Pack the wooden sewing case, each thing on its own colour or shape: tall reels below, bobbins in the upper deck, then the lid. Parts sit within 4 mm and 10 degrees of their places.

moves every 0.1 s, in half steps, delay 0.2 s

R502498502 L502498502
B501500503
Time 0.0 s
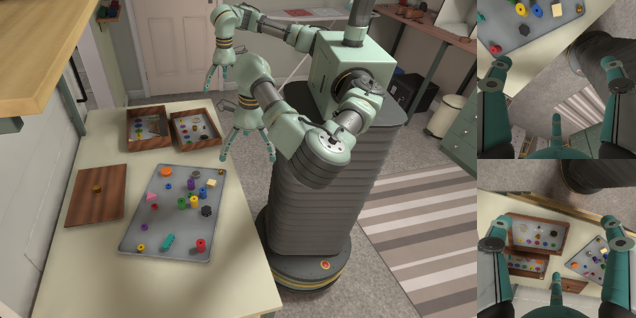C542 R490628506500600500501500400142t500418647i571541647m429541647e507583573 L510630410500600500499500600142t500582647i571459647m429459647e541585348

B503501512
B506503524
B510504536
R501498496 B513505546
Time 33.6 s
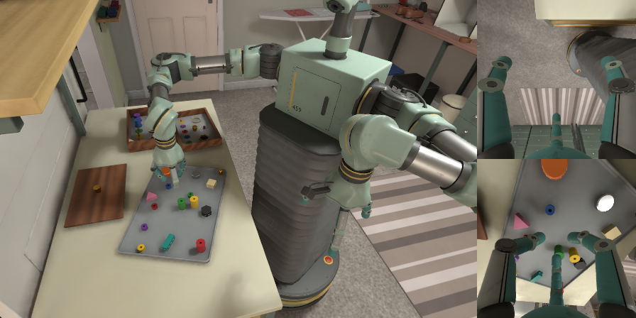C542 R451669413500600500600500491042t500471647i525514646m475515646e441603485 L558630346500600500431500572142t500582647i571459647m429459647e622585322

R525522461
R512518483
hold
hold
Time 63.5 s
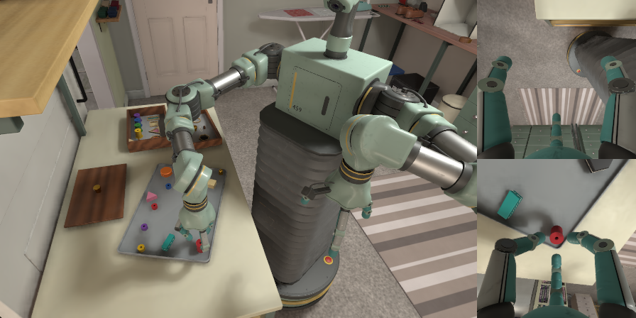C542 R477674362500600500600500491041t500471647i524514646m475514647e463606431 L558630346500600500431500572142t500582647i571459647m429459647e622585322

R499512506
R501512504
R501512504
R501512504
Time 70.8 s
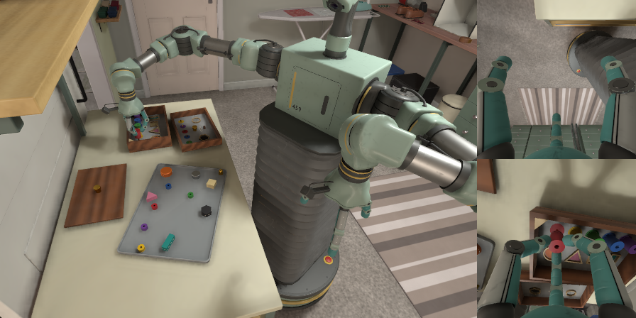C542 R399671487500600500507500600022t500482646i517510646m484510647e451595532 L558630347500600500431500572142t500582647i571459647m429459647e622585322

R502512500
R502512500
R502512500
R504512501
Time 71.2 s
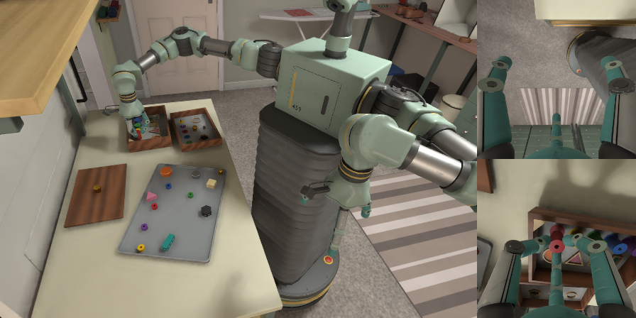C542 R400674487500600500507500600022t500482646i517510646m484510647e451595532 L558630347500600500431500572142t500582647i571459647m429459647e622585322

R504512501
R504512501
R502512498
R502510498
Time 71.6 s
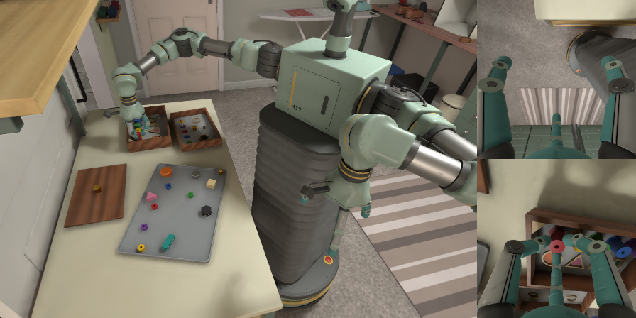C542 R400676487500600500507500600022t500482646i517510646m484510647e451596532 L558630347500600500431500572142t500582647i571459647m429459647e622585322

R502508498
R504504501
hold
hold
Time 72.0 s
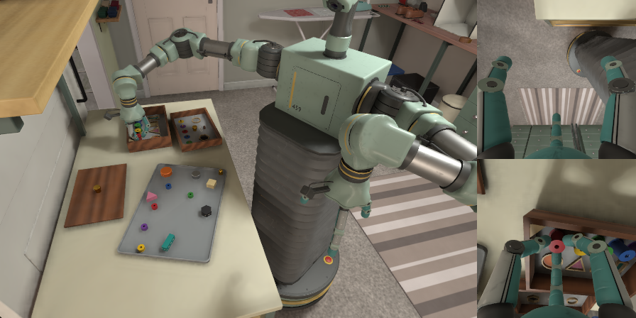C542 R399678487500600500507500600022t500482646i517510646m484510647e451597531 L558630347500600500431500572142t500582647i571459647m429459647e622585322

hold
Rt500503499i495497498m505497498
Rt500499500i499500500m501500500
Rt500498500i501501500m499501500
Rt500498500i502501500m498501500
Rt500497500i503502500m497502500
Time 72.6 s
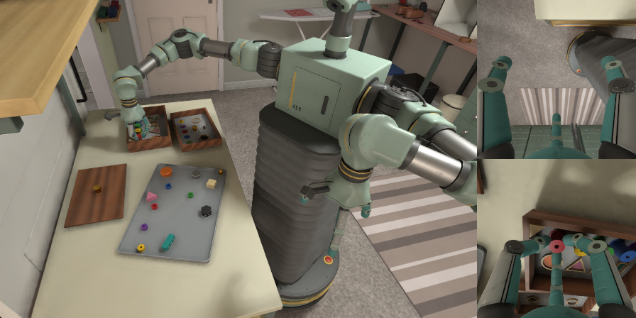C542 R400678487500600500507500600024t500481647i517510647m483510647e451597531 L558630347500600500431500572142t500582647i571459647m429459647e622585322

Rt500497500m497502500
Rm497501500
Rt500498500
hold
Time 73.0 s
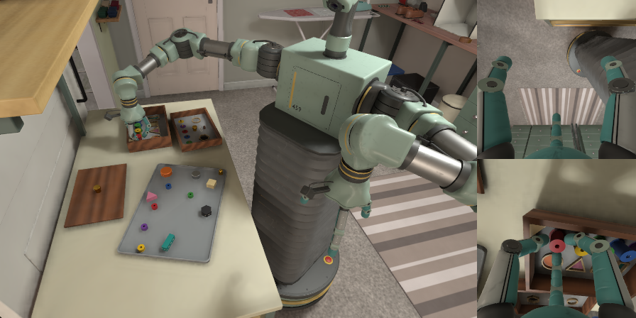C542 R400678487500600500507500600030t500477647i520512647m480512647e451597531 L558630347500600500431500572142t500582647i571459647m429459647e622585322

hold
R502494500t500498500i502501500m498501500
R502492500
R502488500
R502484500
R502476500
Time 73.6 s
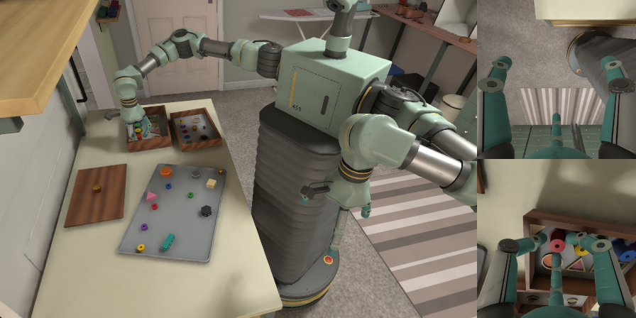C542 R400678487500600500507500600037t500474647i522513647m477513647e451597531 L558630347500600500431500572142t500582647i571459647m429459647e622585322

R502466498
R508458489t500497500i503501500m497501500
R514454474500502500500
R527460447500506500500
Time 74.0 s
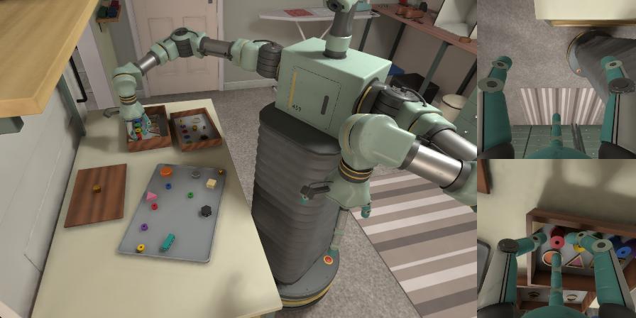C542 R400675487500600500507500600037t500474647i523514647m477513647e451596532 L558630347500600500431500572142t500582647i571459647m429459647e622585322

R540468415500512500500t500499500e483482461
R551480388502516500500e475482442
R557488373502520502500
R561498365500522502500
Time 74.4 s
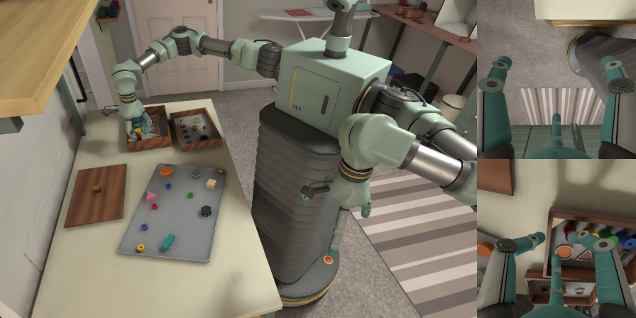C542 R403669478500600500511500599043t500471647i525515647m474514647e450594530 L558630347500600500431500572142t500582647i571459647m429459647e622585322

R563502363500526502500
R563504363500528500500
R563504363500530500500
R563504363498530502500
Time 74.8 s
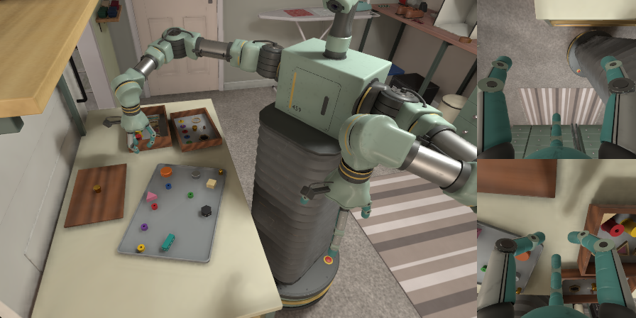C542 R412669456499600500523500597043t500471647i526515647m474514647e446593519 L558630346500600500431500572142t500582647i571459647m429459647e622585322

R563506361498530502500
R563506361498532502500
R563506363500532502500
R563506363500532502500
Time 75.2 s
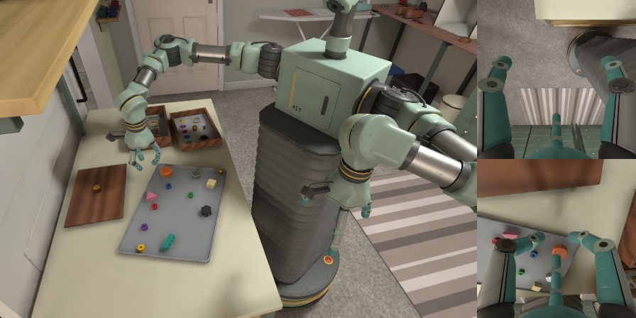C542 R422670434498600500539500592043t500471647i526515647m474514647e442593502 L558630346500600500431500572142t500582647i571459647m429459647e622585322

R563506363500532502500
R563506363498532502500
R563504363498532500500
R563506365500530500500
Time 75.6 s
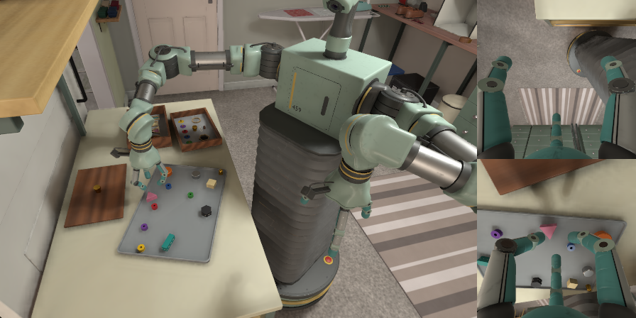C542 R431671412497600501554501584043t500471647i526515647m474514647e441596482 L558630346500600500431500572142t500582647i571459647m429459647e622585322

R563504363500528502500
R563508365500524502500
R560510367498522502500
R555512378498518502500
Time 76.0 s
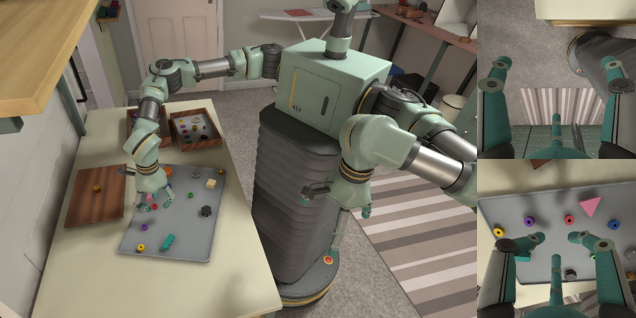C542 R441673390497600502568501574043t500471647i526515647m474514647e446598461 L558630346500600500431500572142t500582647i571459647m429459647e622585322

R548514399498514502500
R536516428
R522516459
R509514481498502500500
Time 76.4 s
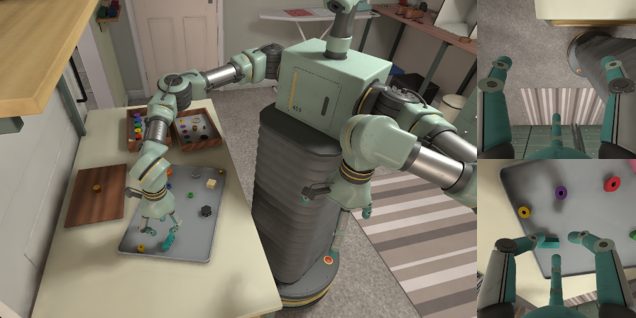C542 R449675370497600502574501567043t500471647i526515647m474514647e456601441 L558630346500600500431500572142t500582647i571459647m429459647e622585322

R503508496
hold
R501498504500500500500
hold
